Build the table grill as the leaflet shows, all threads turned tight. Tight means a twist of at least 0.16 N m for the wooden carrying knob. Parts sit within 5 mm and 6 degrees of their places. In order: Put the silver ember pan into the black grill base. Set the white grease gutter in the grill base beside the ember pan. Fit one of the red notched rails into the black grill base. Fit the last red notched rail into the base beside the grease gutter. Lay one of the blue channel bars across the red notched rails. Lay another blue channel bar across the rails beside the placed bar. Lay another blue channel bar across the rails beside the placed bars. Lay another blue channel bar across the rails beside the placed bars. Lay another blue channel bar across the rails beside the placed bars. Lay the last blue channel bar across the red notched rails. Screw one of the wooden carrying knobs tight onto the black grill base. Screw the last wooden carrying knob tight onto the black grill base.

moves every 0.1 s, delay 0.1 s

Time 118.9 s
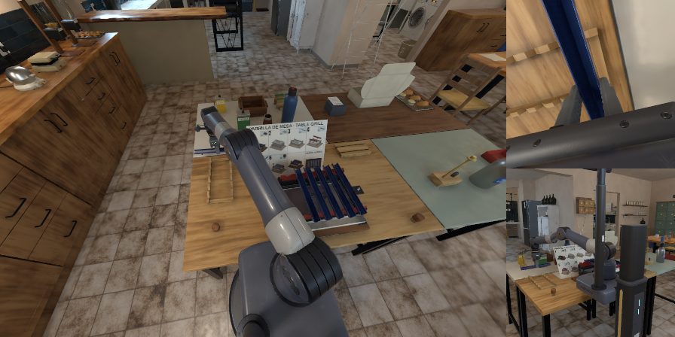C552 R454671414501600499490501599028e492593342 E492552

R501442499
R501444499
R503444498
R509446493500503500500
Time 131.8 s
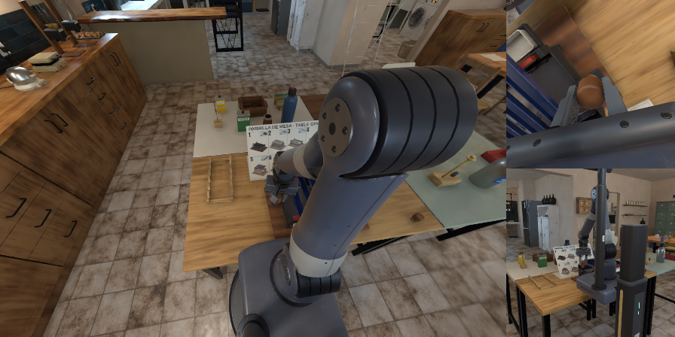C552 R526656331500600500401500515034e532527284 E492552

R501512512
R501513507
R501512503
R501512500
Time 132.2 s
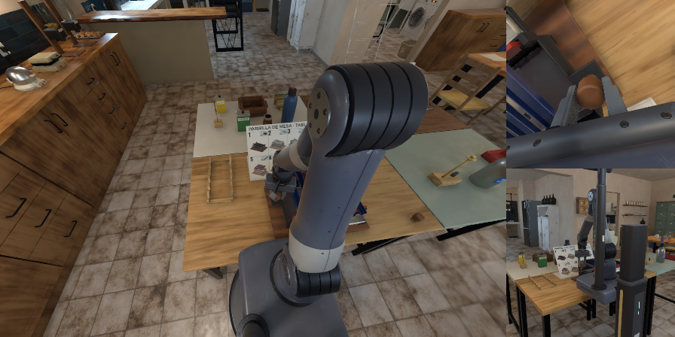C552 R526662335500600500401500515034e531529293 E492552

R500511499
R500507500
hold
hold
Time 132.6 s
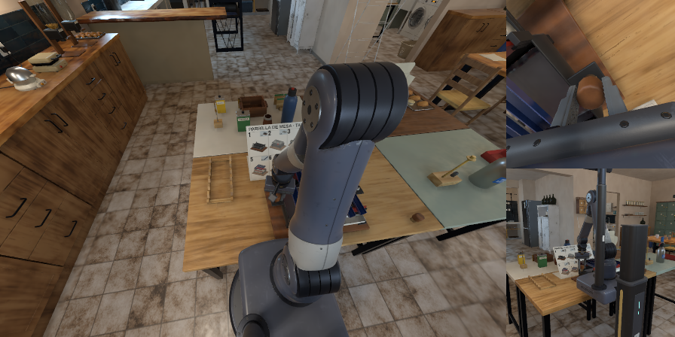C552 R526665336500600500401500515034e530531298 E492552

R500503499500524500500
R500503499500549500500
R500502499500560500500
R500502499500561500500
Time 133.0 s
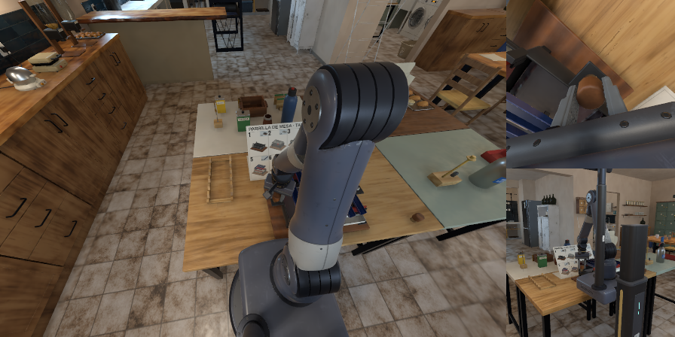C552 R526665336500600500412500547034e530531297 E492552

R500502499500561501500
R500502499499560501500
R500502499499561501500
R500502499500560501500
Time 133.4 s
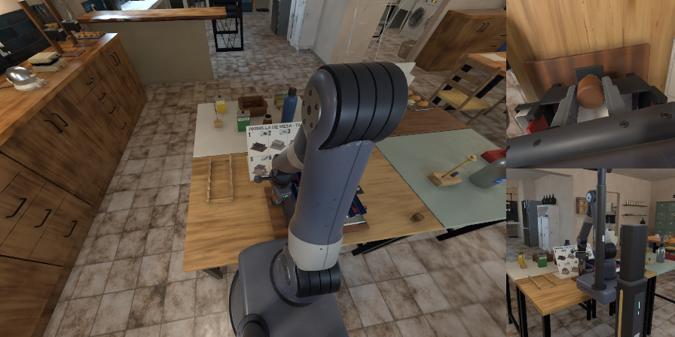C552 R526665336500600500483500598034e530531297 E492552

R500502499500560500500
R500502499499560500500
R500502499499561501500
R500502499500561501500
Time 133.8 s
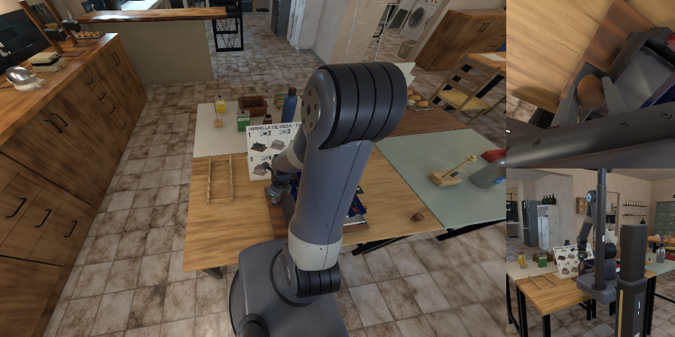C552 R526665336501600500565499576034e530531297 E492552

R500502499500560501500
R500502499499560501500
R500502499499562501500
R500502499500562501500
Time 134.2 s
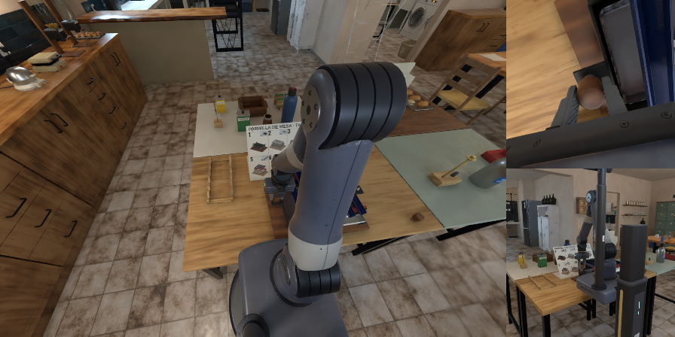C552 R526665336501600500600499498034e530531298 E492552

R500502499500560501500
R500502499500560501500
R500502499500561501500
R500502499500561501500
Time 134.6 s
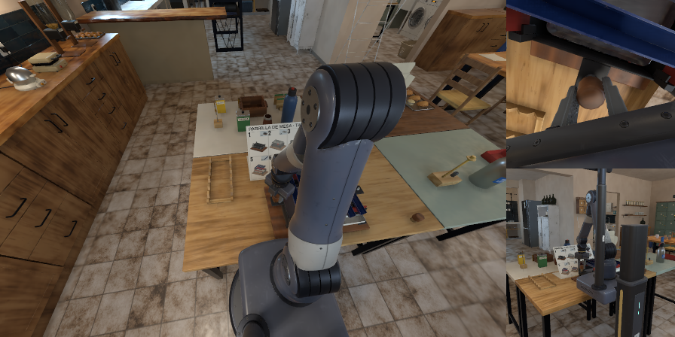C552 R526665336501600500561499421034e530531298 E492552

R500501499500560501500
R500501499500556501500
R500501499501536501500
R500501500500514500500
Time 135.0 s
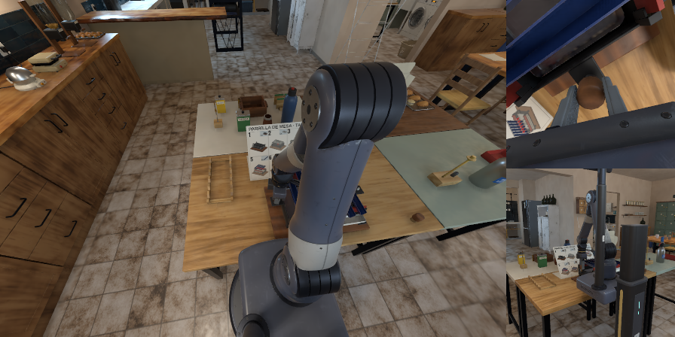C552 R526665336500600499478499402034e530531298 E492552

R500501500500503500500
hold
R500501500500500500510
R500501500500500500509
